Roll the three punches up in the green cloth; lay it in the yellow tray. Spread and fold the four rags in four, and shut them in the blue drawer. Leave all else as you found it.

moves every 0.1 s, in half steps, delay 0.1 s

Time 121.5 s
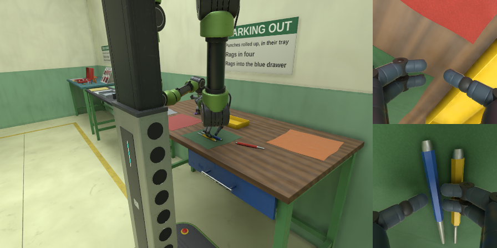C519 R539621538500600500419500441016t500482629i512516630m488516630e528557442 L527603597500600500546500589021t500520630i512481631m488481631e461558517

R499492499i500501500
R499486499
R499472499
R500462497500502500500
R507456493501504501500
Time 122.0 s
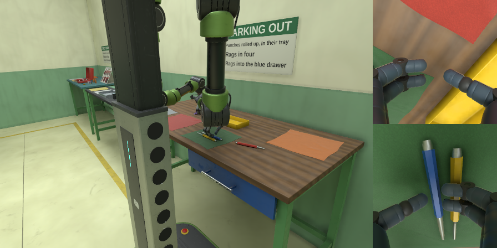C519 R538617538500600500419500441017t500482629i512517630m488516630e528557442 L527603597500600500546500589021t500520630i512481631m488481631e461558517

R515456487503510503500
R530466473504518504500t500502499i500498499m500498499
R543474461507526507500t500502500i500498500m500498500 L500498497
R556484451510534509500t500502499m500499500 L504498490
R564488447510538512500t500502501i500498501m500498501 L509498481
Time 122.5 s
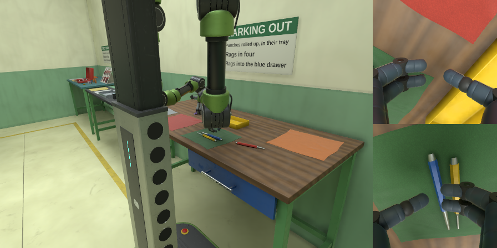C519 R545611534497600504412499452014t500484629i512515630m488515630e529557436 L527603597500600500546500589021t500520630i512481631m488481631e461558517

R568490443512542514500t500502500i500499500m500499500 L518500465500502500500
R569490441512542514500t500502501i500498500m500498500 L527500449500504500500
R569490441511542515500t500502499i500498499m500498499 L536500433
R569492441509542514500t500502500i500497500m500497500 L542500424500504500500
R568492440508542515500t500502499i500499500m500499500 L544500421500504500500
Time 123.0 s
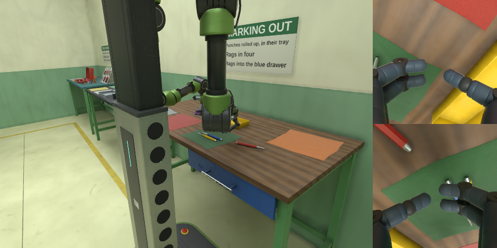C519 R558609523489598514403492478009t500487629i512513630m488513630e528557427 L532603587500600501547500588021t500520630i512481631m488481631e458557516

R568492443509542517500t500501501i500498501m500498501 L544502419500504500500
R568494443508540518500t500502499i500499499m500499499 L544502419500504500500
R568498443505540521500t500501501i500498500m500498500 L546502417500506500500
R567504444503540524500t500502499i500498499 L544500419
R565512446500540527500t500501501i500498501m500498501 L544500419499504499500
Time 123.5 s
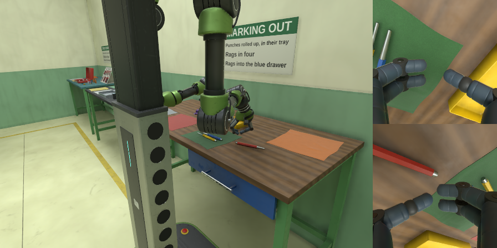C519 R572609512481596522402479506004t500489629i512511630m488511630e526557425 L542604571499600501550499586021t500520630i512481631m488481631e457557516

R564518447497538530500t500502499i500499500m500499500 L546502420499504499500
R564522447496538531500t500502500i500498500m500497500 L546504417499504499500
R563524449494536533500t500504500i500495500m500495500 L547506416500504500500
R563524449493536531500t500504501 L547510413500504500500
R561524450492536533500t500502501i500498500m500499500 L547512410
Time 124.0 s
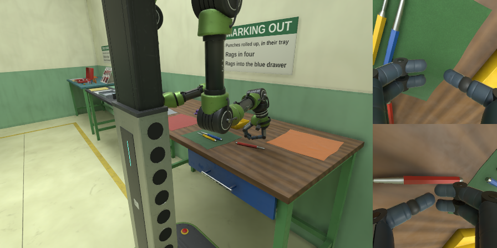C519 R585613503467590527414459531000t500493629i512506631m488506631e529558431 L551605555500600501552499585021t500520630i512481631m488481631e459558518

R559522453492534530500t500503498i500497498m500497498 L545514409
R546518461493528526500t500508494i500494496m500493496 L545516409499502499500
R534514471494520519500t500512491i500490494m500490494 L545516409
R519508482t500510493i500492496 L545516409499502499500
R508502491496506504500t500505497i500496498m500496498 L545516409
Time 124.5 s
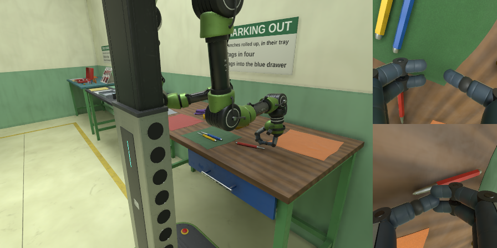C519 R594617496457585530429448547000t500498626i512503628m488502629e536557436 L561608538500600501554499584021t500520630i512481631m488481631e465557519

Rt500500501i500500501m500499501 L544516410500504500500
Rt500498502i500502502m500501502 L547516410
R499500499i500501501m500501501 L547516410
L547516410
L544514413499502499500
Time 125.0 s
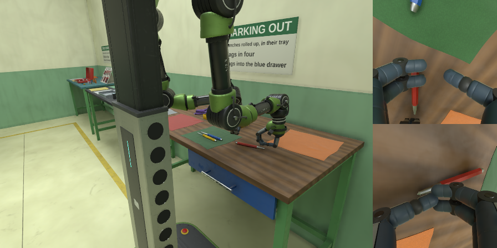C519 R594617495457585529430448548000t500495628i512504630m488504631e536557437 L571612520500600501555499584021t500520630i512481631m488481631e476556517

L540514417
L532510432
Rt500501500i500499500m500499499 L524508449
L514504470500502500500
hold
